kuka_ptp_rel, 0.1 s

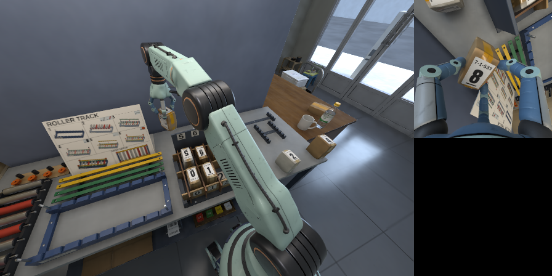R joints -4 43 41 5 90 -104, 624 72 1112, -4 9 -99, -31 94 10, 61, tips 0 -43 147, 30 20 146, -30 20 146. Torso joints 279. Base. Head -30 47. Camera 41 170 1528, 58 -34 -74, -51 -86 0

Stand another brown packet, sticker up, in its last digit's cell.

PTP_REL {A1 1.11, A2 -3.36, A3 3.44, A4 0.26, A5 -0.32, A6 0.77}
GRIP(46.2)
